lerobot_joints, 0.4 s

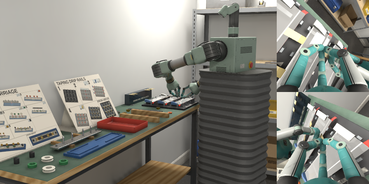R joints 75 37 -123 129 22 -91 -46, 486 -121 41, 78 21 -59, -57 -15 -81, 0, tips 0 -8 147, 6 4 146, -6 4 146. L joints 70 13 -88 78 -107 59 -54, 529 -109 42, 1 -60 -80, -11 -80 59, 1, tips 0 9 146, 11 1 146, -1 -5 145. Torso joints 437. Base. Camera -1115 2051 505, 68 -72 -16, -73 -69 0
{"right_j1.pos": 74.8, "right_j2.pos": 37.4, "right_j3.pos": -122.6, "right_j4.pos": 129.1, "right_j5.pos": 22.0, "right_j6.pos": -90.7, "right_j7.pos": -45.7, "right_grip.pos": 0, "right_thumb_x.pos": 0.0, "right_thumb_y.pos": -8.3, "right_thumb_z.pos": 146.7, "right_index_x.pos": 6.1, "right_index_y.pos": 4.2, "right_index_z.pos": 145.8, "right_middle_x.pos": -6.4, "right_middle_y.pos": 4.2, "right_middle_z.pos": 146.1, "left_j1.pos": 69.7, "left_j2.pos": 13.1, "left_j3.pos": -87.7, "left_j4.pos": 77.9, "left_j5.pos": -107.3, "left_j6.pos": 59.1, "left_j7.pos": -53.6, "left_grip.pos": 0, "left_thumb_x.pos": 0.0, "left_thumb_y.pos": 8.9, "left_thumb_z.pos": 146.4, "left_index_x.pos": 10.7, "left_index_y.pos": 1.5, "left_index_z.pos": 146.2, "left_middle_x.pos": -1.1, "left_middle_y.pos": -5.1, "left_middle_z.pos": 144.6, "t1.pos": 436.9, "forward.pos": 0.0, "left.pos": 0.0, "turn_left.pos": 0.0}

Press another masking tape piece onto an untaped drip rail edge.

{"right_j1.pos": 74.8, "right_j2.pos": 37.4, "right_j3.pos": -122.6, "right_j4.pos": 129.1, "right_j5.pos": 22.0, "right_j6.pos": -90.7, "right_j7.pos": -45.7, "right_grip.pos": 0, "right_thumb_x.pos": 0.0, "right_thumb_y.pos": -2.6, "right_thumb_z.pos": 143.4, "right_index_x.pos": 0.3, "right_index_y.pos": 0.0, "right_index_z.pos": 142.1, "right_middle_x.pos": -0.6, "right_middle_y.pos": 0.5, "right_middle_z.pos": 142.6, "left_j1.pos": 69.1, "left_j2.pos": 13.0, "left_j3.pos": -87.9, "left_j4.pos": 77.9, "left_j5.pos": -107.8, "left_j6.pos": 58.5, "left_j7.pos": -53.3, "left_grip.pos": 0, "left_thumb_x.pos": 0.0, "left_thumb_y.pos": 5.7, "left_thumb_z.pos": 145.1, "left_index_x.pos": 5.8, "left_index_y.pos": 4.2, "left_index_z.pos": 144.6, "left_middle_x.pos": -0.4, "left_middle_y.pos": -3.5, "left_middle_z.pos": 144.1, "t1.pos": 436.9, "forward.pos": 0.0, "left.pos": 0.0, "turn_left.pos": 0.0}
